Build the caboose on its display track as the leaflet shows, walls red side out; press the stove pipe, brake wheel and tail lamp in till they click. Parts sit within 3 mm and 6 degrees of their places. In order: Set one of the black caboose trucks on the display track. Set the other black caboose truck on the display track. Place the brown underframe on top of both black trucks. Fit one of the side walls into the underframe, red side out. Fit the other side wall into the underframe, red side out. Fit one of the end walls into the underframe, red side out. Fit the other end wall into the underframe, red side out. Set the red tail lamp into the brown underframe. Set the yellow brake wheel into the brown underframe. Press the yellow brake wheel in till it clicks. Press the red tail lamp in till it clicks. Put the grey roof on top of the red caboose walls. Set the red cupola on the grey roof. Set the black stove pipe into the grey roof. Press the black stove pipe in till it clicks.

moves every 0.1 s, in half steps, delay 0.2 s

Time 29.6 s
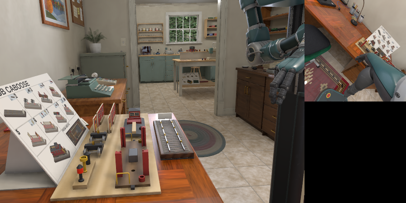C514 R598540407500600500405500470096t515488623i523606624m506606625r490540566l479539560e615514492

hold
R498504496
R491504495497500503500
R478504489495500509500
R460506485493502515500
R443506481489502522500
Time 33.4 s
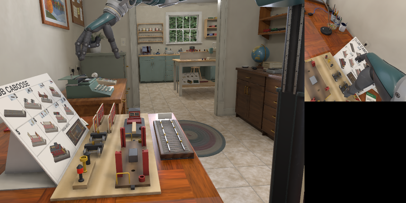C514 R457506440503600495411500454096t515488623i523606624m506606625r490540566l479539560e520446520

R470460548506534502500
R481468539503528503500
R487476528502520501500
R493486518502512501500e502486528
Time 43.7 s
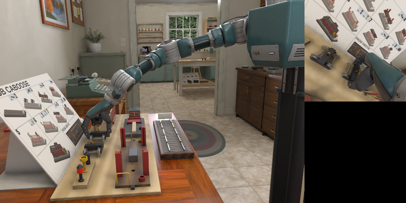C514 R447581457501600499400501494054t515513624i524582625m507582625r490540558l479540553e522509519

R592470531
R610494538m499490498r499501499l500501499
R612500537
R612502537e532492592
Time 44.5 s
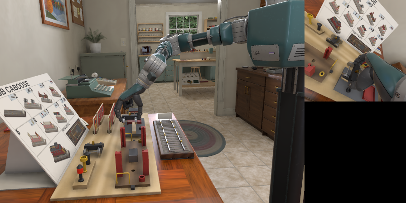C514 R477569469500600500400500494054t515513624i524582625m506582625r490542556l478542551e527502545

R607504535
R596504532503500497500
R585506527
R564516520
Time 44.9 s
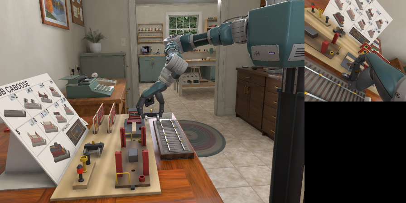C514 R501569477500600500400500494054t515513624i524582625m506582625r490542556l478542551e532502556

R544528513
R523530507
R510524501
hold
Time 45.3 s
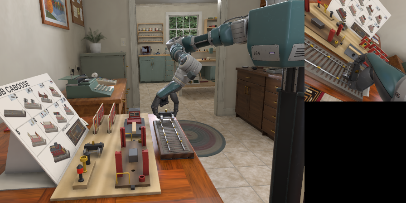C514 R514571482500600501400500494054t515513624i524582625m506582625r490542556l478542551e535505560

hold
R501502498
hold
Rt502518497i499492499r500501500
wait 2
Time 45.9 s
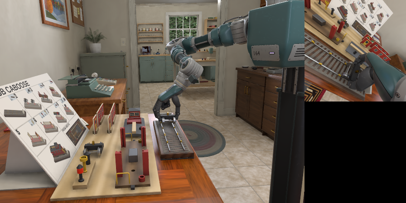C514 R515574483501600501400501494054t515513624i524582625m506582625r490542556l478542551e536506560

hold
hold
R501502496
hold
Re516484527
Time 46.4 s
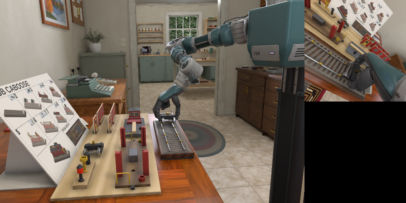C514 R515574483501600501400501494054t516513624i524582625m506582625r490543556l478542551e536506560

hold
Rt500518498
hold
R501504498
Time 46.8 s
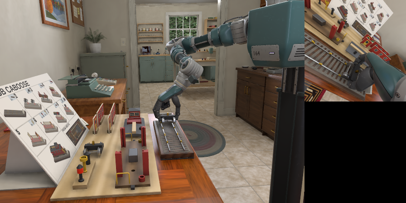C514 R515574482501600501400501494054t516513624i524582625m506582625r490543556l478542551e535506560

R498510499
R498512499
R500512500500498503500
hold
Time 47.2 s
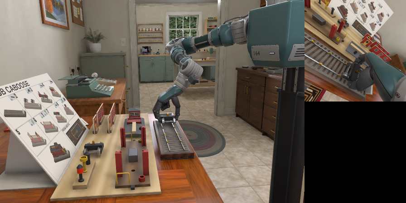C514 R515575482501600501400501494054t515513624i524582625m506582625r490543556l478542551e536506560

hold
R500502497
hold
hold
hold
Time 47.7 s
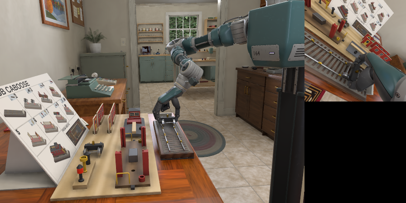C514 R515577483500600501400500493054t515513624i524582625m506582625r490543556l478542551e536507560

R500504497501500498500
R500508497
R500510497
R501510498
hold
R501504498
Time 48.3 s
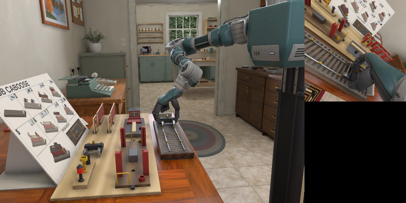C514 R514578483500600501400500493054t515513624i524582625m506582625r490543556l478542551e536507560

hold
Rt499518497
hold
hold
Rt500509499i500496500m500495499
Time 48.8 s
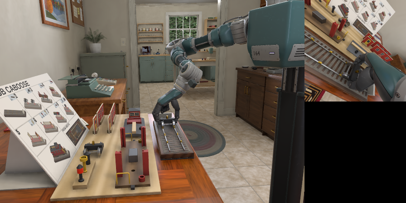C514 R514578483500600501400500493054t515513624i524582625m506582625r490543556l478542551e536508560

Rt501500500i500501500m500499500
R501504498498500499500t501499500m500501500
Rt501499500i500502500m500502500
Rt501499500i500502500m500502500
Rt500498500i500503500m500503500
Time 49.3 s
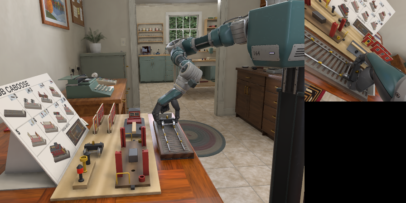C514 R514578483501600501400501493058t515511624i524583625m506583625r490543556l478542551e536508560

Rt500492500i500507500m500507500r500500503l501498502
Rt500493500i500506500m500506500r500499504l500499503
Rr500498507l501498505
Rl500499503
R503494497t500498500i500502500m500502500r500501503
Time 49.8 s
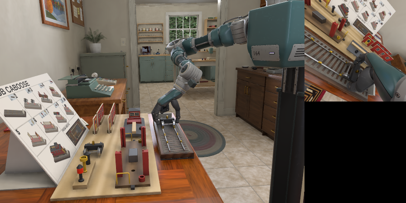C514 R514578483501600500400501493070t515505624i524590625m506589625r490542559l478541553e536508560

R503480497r500500502l500500502
R497456495r500500502e514460530
R489428491r500499502
R471424475l500500502
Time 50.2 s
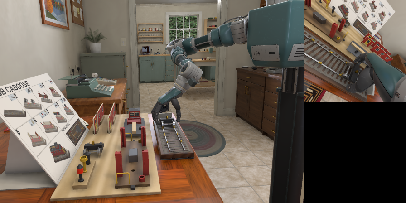C514 R515577483501600500400501493075t515502624i524592625m506592625r490541564l478540556e536507560

R442448451
R416478432502502501500r500500501l501500501
R404494424e472486456
R403500423l501499501e473486451
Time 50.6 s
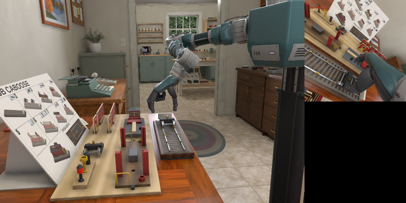C514 R509563478501600500400501493076t515501624i524592625m506592625r490540566l478540559e533500557

R403500423
R404500424
R406500426
R406502426e483494439
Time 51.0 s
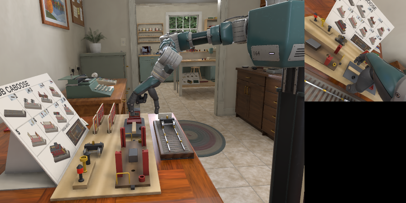C514 R489562463501600501400501494076t515501624i524592625m506592625r490540566l479539560e525500541

R404502424
R404500424499500504500
R406500426
R413508432
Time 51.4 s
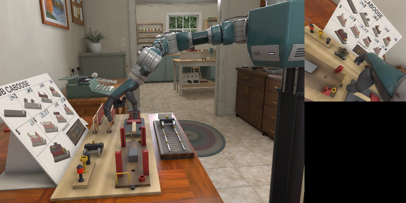C514 R472562450502600501400502494076t515501624i524592625m506592625r490540566l479539560e520500524

R424524441
R445540456
R470552477e507518470
R488550493
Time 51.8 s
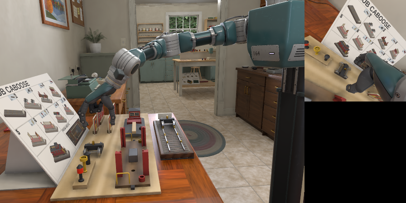C514 R452564434501600500400501494076t515501624i524592625m506592625r490540566l479539560e521503503

R497542500500502503500
R501526498
hold
R501506498
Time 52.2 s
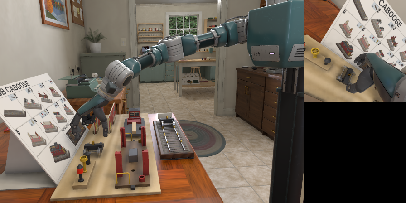C514 R448573432501600500400501494076t515501624i524592625m506592625r490540566l479539560e523507495

hold
hold
hold
R504514498
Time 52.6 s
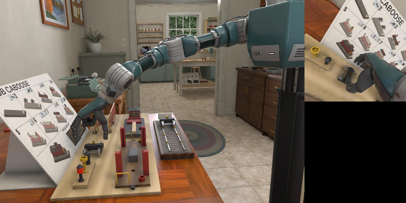C514 R448574432500600500400500494076t515501624i524592625m506592625r490540566l479539560e523508494

R506526500500498500500
R507540498
R504540498
R504536495498500499500
R500524497
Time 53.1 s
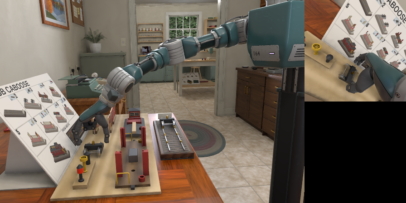C514 R449578432500600500400500494076t515501624i524592625m506592625r490540566l479539560e524510494

R500512497500500500500
hold
hold
hold
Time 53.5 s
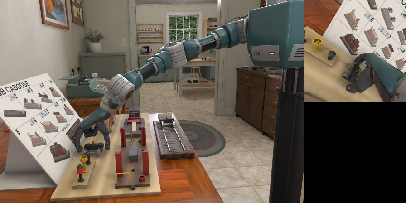C514 R449584432501600500400501494076t515501624i524592625m506592625r490540566l479539560e525513492

hold
hold
R500500500
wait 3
Rt500504500i500496500m500497500
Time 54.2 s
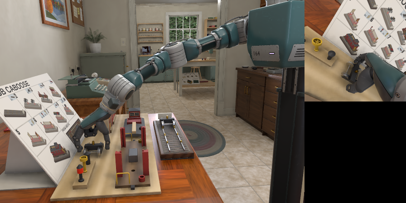C514 R449583432501600500400501494076t515501624i524592625m506592625r490540566l479539560e525513492

Rt500506500i500494500m500495500
Rt500506500i500494500m500495500
Rt500506500i500494500m500495500
Rt500505500i500494500m500495500
Rt500505500i500494500m500495500
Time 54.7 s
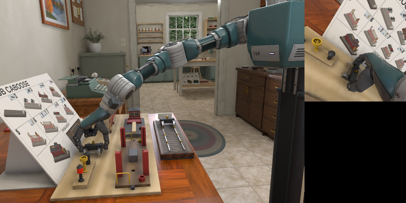C514 R449583432501600500400501494065t515507624i524586625m506587625r490540566l479539560e525513492

Rt500505500i500495500m500495500
Rt500499500i500500501m500495500
Rt500501500i500499500m500499500
Rt500508500i500496500m500497500r500500498l500500499
Rt501516499i499493499m500495499r500500497l500500497
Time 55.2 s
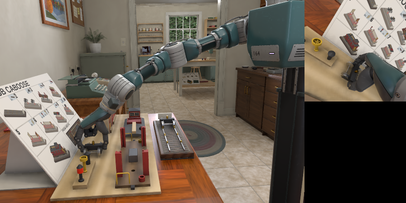C514 R449583432501600500400501494057t515510624i524582626m506581626r490540566l479539560e525513492

Rt501519498i499491499m500492498l501500497
Rr500500497
Rt501519498i499490499m500491498r500500497l501501497
hold
Rr500500497l500500498
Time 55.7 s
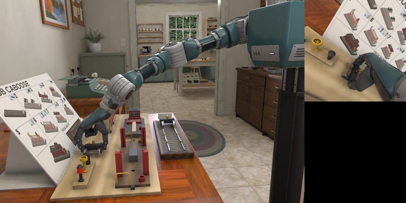C514 R449583432501600500400501494054t515512624i524581625m506581625r490540563l479539557e525513492

Rr500500497l500500498
hold
R501494498r500501497l500501498
R501478498
R500452497
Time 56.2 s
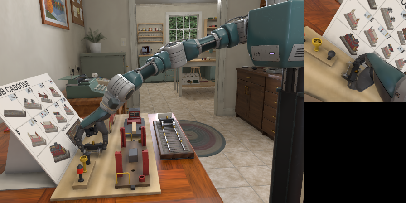C514 R449583432501600500400501494054t515512625i524581625m506581625r490540559l479540553e525513492

R500422497r500501499l500501499e478450542
R511404499e476440556
R532402506e476438572
R563426512r499501499
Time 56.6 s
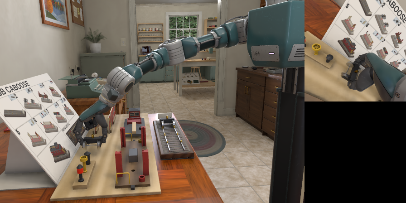C514 R449575432501600500400501494054t515512625i524581625m506581625r490541557l478541552e523508495

R594460519501500498500
R614490523
R620502525e499490588
R620504522503500497500e502490578
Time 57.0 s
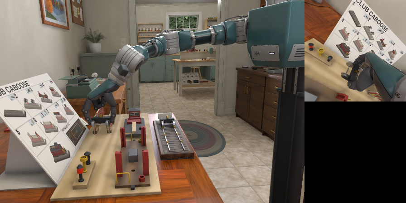C514 R460559434500600500400500494054t515512625i524581625m506581625r490542556l478541551e520500507

R620506522e504494569
R621506524e506496565
R621506524
R620506522
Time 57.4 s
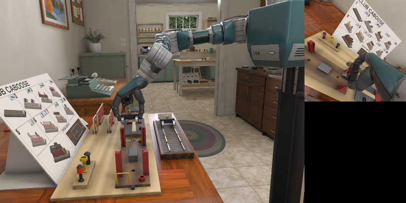C514 R483559439500600501400500494054t515512625i524581625m506581625r490542556l478541551e520499518

R618510524503500497500e508508541
R604524520e507512535
R578548513e508520528
R547566506e509528526
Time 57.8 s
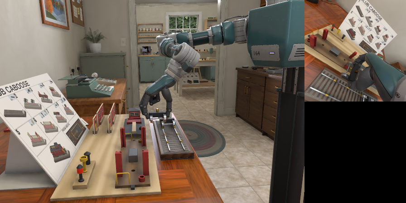C514 R506559444500600501400500493054t515512625i524581625m506581625r490542556l478541551e521501523

R521566502e510526529
R508552499e508518531
R503536500e507508529
R501522498
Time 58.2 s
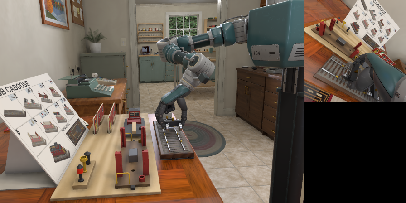C514 R517570447501600502400501494054t515512625i524581625m506581625r490542556l478541551e522507522

R501510498
hold
hold
hold
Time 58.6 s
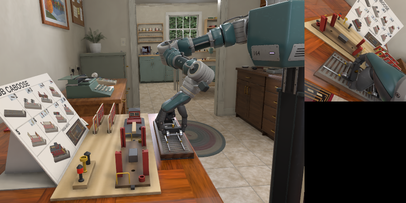C514 R517575447501600502400501494054t515512625i524581625m506581625r490542556l478541551e522510522

hold
R500504500
R500506500497502500500
R500508500
R500506500496500502500
hold
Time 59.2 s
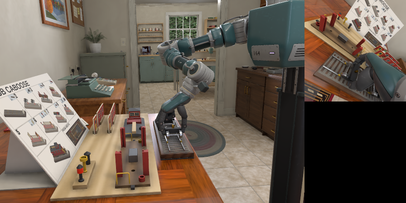C514 R517576447501600501400501494054t515512625i524581625m506581625r490542556l478541551e522510522

hold
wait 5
R504502498
hold
hold
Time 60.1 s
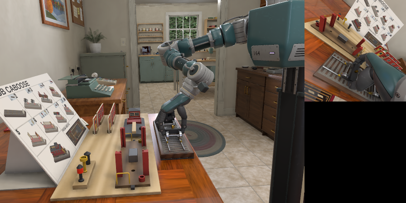C514 R517576447500600499400500494054t515512625i524581625m506581625r490542556l478541551e523511523

hold
R501504498
R501508498501500498500
R501512498
R501512498
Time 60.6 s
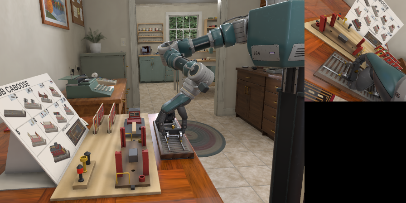C514 R517576447500600499400500494054t515512625i524581625m506581625r490542556l478541551e523511523

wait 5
Rt500509499i500495500m500496499
Rt499500500i500499500m500499500
Rt500499500i500501500m500501500
Rt500498500i500502500m500501500
Rt500498500i500502500m500502500
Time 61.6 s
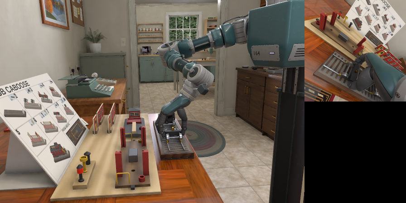C514 R517578447501600500400501494056t515511625i524582626m506582625r490542556l478541551e523512523

Rt500497500i500503500m500503500
Rt500493500i500507500m500508500r500500503l500500502
Rt500494500m500506500r500499504l500499503
Rt500496500r501497504l501498506
Rr500499505
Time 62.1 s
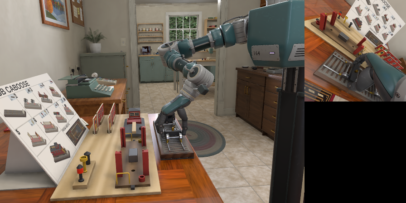C514 R517578447501600500400501494065t515507625i524586626m507586625r490542557l478541552e523512523

R501494498t500501500m500499500r500499506l501499505
R501480498t500506500i500498500m500497500r500500504l500500502
R498456496t500501500m500498500r500500503l500500502
R492430491t500502500i500499500m500498500e493448530
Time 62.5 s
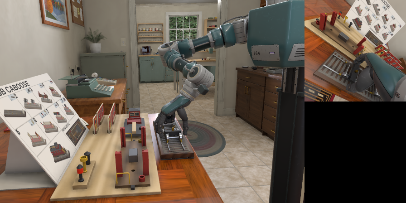C514 R517578447501600500400501494072t515503625i524590626m507590625r490540563l479539558e523512523

R472428471t501508500i500495500m500495500r500501499l500500499e490446518
R444450445t500501500i500499500m500499500r500501500l501500500e491458495
R424480426500500500500t500508500i500496500m500496500r500500499l500500499e494476476
R412494418t500496500i500501500m500502500r500500501l500500501e494480466
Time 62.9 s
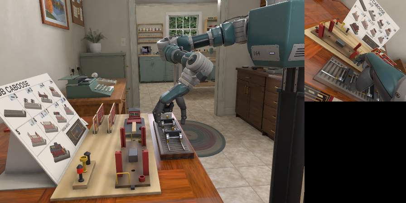C514 R515566445501600500400501494065t515508625i524588626m506586625r490540566l479539559e521505522

R411500420500500503500m500502500
R411500420r500500501
R421508426
R432522438
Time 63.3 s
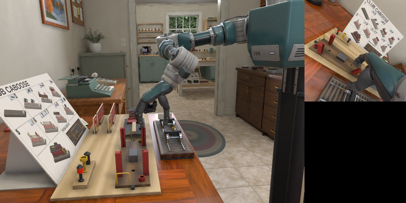C514 R498563430501600500400501494063t515509625i524586626m507586625r490541566l478539559e520502510

R454538456e505512481
R474548475e503510497
R492548491e501516514
R500538497e498510521
